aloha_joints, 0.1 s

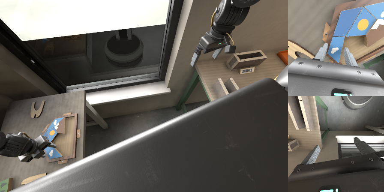R joints -39 123 21 125 -57 8 144, 390 -449 327, 0 0 -100, 0 100 0, 110. L joints 60 57 -105 102 -52 -23 -28, 375 399 41, 0 0 -100, 39 -92 0, 52. Torso joints 851. Base. Camera 110 -26 777, 43 -19 -88, -40 -92 0
[1.044, 0.991, -1.828, 1.773, -0.914, -0.409, -0.485, 0.47, -0.687, 2.142, 0.359, 2.176, -0.997, 0.137, 2.513, 1.00, 0.851, 0.000, 0.000, 0.000]

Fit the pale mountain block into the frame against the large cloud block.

[1.060, 1.052, -1.826, 1.838, -0.930, -0.413, -0.512, 0.63, -0.686, 2.143, 0.360, 2.179, -0.997, 0.136, 2.516, 1.00, 0.851, 0.000, 0.000, 0.000]
